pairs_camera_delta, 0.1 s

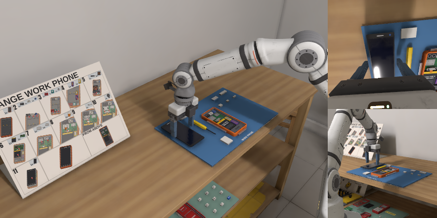R 70 71 1176, 0 82 57, 72 -40 57, 83. Camera 775, 0 -82 -58

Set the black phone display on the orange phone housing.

position x=+1 y=+1 z=+1 rotation rx=+0.1 ry=-0.1 rz=+0.1
